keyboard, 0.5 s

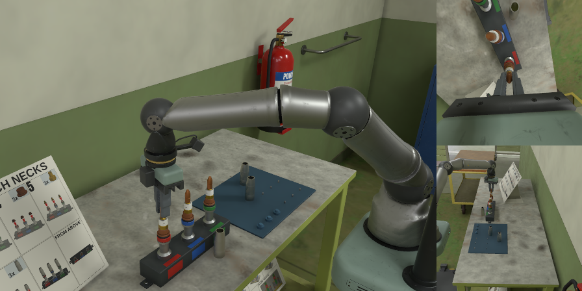R -112 529 794, 0 100 0, 58 0 -81, 12. Base. Camera 1525, 1 42 91, 100 -2 0

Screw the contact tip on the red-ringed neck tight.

> q8 z15
